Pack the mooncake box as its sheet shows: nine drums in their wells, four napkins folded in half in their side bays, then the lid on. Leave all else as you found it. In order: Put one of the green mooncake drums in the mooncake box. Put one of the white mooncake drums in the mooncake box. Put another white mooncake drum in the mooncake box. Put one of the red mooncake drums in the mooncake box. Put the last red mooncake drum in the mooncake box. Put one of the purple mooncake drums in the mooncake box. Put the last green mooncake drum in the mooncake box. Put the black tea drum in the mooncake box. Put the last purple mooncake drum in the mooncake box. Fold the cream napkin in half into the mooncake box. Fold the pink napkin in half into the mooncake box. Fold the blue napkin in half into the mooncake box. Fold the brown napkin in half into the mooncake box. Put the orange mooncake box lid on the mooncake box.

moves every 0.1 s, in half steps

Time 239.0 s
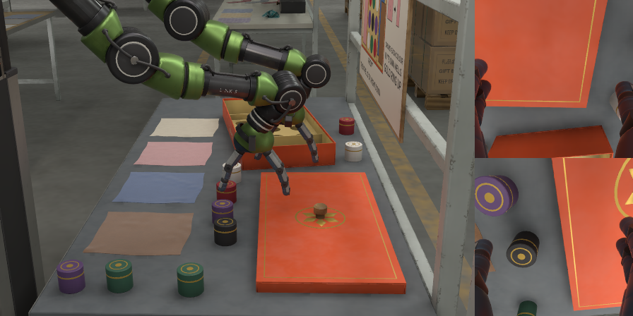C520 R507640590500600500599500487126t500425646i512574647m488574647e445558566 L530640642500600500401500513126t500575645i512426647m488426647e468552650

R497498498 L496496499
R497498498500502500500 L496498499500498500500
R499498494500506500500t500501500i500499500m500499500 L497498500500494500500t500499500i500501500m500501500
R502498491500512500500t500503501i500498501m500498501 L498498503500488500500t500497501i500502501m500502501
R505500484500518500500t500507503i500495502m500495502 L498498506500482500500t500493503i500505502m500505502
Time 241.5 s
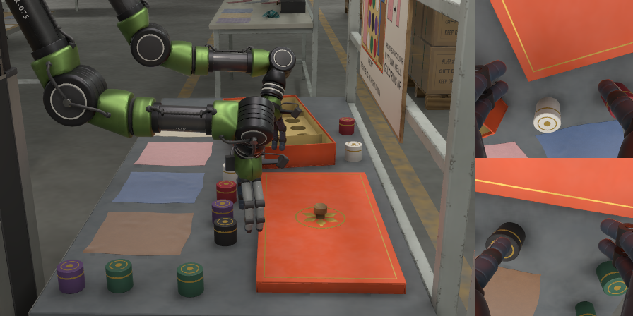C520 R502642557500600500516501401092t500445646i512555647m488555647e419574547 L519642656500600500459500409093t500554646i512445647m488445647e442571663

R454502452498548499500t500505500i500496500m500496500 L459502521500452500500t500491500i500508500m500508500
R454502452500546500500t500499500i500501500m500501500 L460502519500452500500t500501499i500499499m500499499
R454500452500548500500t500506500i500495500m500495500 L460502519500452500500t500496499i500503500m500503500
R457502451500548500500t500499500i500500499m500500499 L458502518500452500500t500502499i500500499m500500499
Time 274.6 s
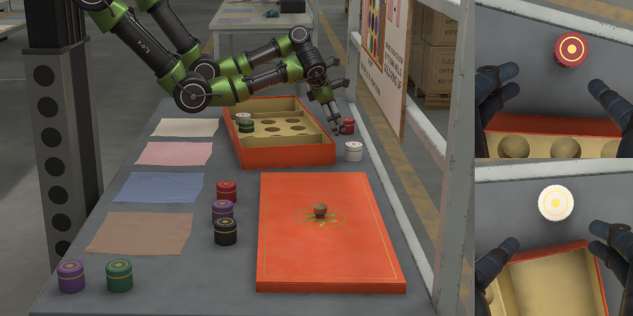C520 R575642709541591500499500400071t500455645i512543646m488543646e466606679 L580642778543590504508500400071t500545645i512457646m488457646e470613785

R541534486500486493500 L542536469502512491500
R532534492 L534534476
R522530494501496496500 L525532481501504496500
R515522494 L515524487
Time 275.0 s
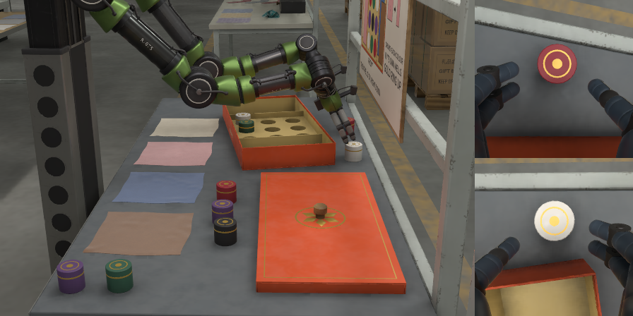C520 R580648708543590502504500400071t500455645i512543646m488543646e471602678 L586648774546589502504500400071t500545645i512457646m488457646e474611783

R508514496 L510516490500502497500
R504508498
L502502497
hold
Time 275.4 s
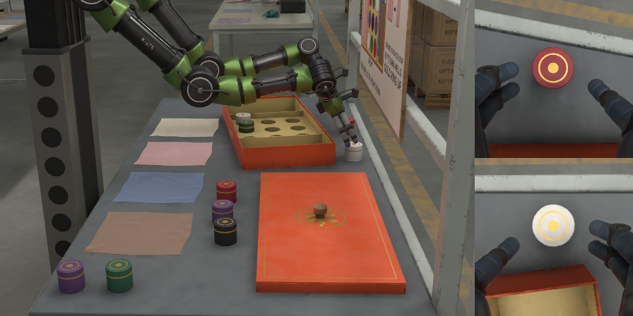C520 R582649708543590502504501400071t500455645i512543646m488543646e472601678 L588649773547588502504500400071t500545645i512457646m488457646e475611783

hold
hold
R498500499 L498500499
R501504498 L500504500t500499500
R506512499 L504512501
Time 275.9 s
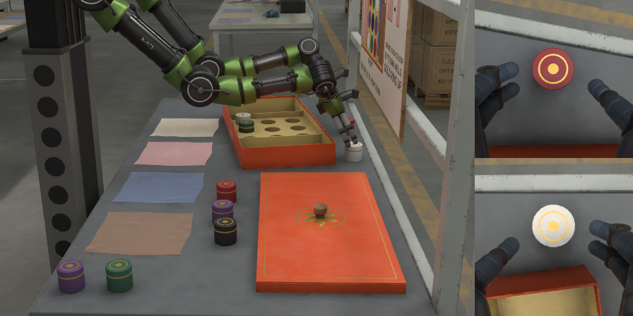C520 R582650708543590502504501400071t500455645i512543646m488543646e472601678 L588650774547588502504500400071t500545645i512457646m488457646e475611783

R508518499t500501500i500499500m500499500 L507520500i500501500m500501500
R511526499498500499500 L512526501t500496500i500504500m500504500
R514530498 L514532501t500498500i500502500m500502500
R513532500t500505500i500496500m500496500 L514530501t500496500i500503500m500503500
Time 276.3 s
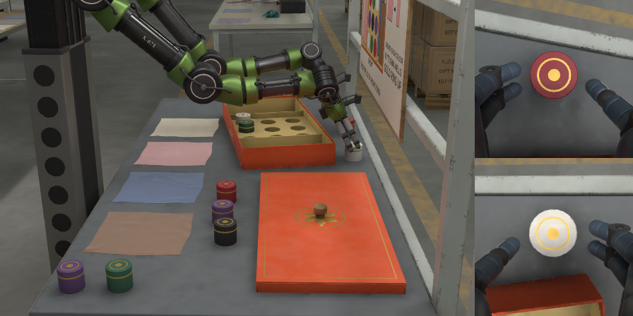C520 R584654708544590502504500400069t500456645i512543646m488543646e474599678 L590654774547588502504500400066t500542645i512459646m488459646e476610783

R511528499t500501500i500499500m500499500 L513528500t500501500i500500501m500500501
R508520499t500501500i500499500 L508520499t500501500
R506514499 L504514498t500501500i500499500m500499500
L501506498
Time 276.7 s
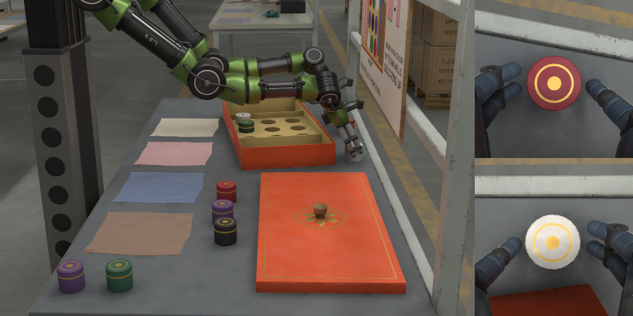C520 R586658708544590501504500400066t500458645i512541646m488541646e476596678 L592658774547588502504500400067t500542645i512459647m488459647e478608783

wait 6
R496496499
hold
hold
hold
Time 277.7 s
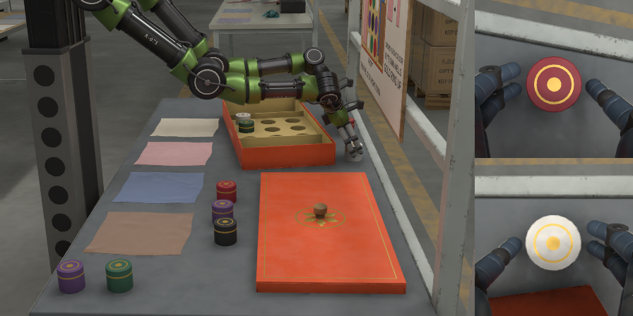C520 R586658708544590501504500400066t500458645i512541646m488542646e477596679 L592658774547588502504500400067t500542645i512459647m488458647e478608784

Rt500504500i500496500m500496500 Lt500496500i500504500m500504500
Rt500505500i500495500m500495500 Lt500495500i500505500m500505500
Rt500505500 Lt500495500i500505500m500505500
Rt500505500i500495500m500495500 Lt500495500i500505500m500505500
Rt500505500i500495500m500495500 Lt500495500i500505500m500505500
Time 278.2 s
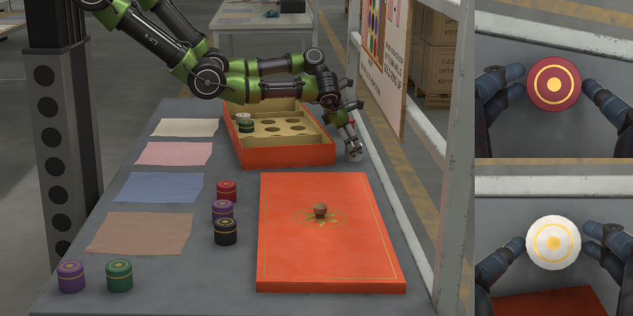C520 R586658708544590501504500400056t500463645i512536646m488537646e477596679 L592658774547588502504500400057t500537645i512463647m488463647e478608784

Rt500505500i500495500 Lt500495500i500505500m500505500
Rt500505500i500495500m500496500 Lt500495500i500505500m500505500
Rt500499500i500495500m500496500 Lt500495500i500505500m500505500
Ri500499500m500496500 Lt500501500i500505500m500505500
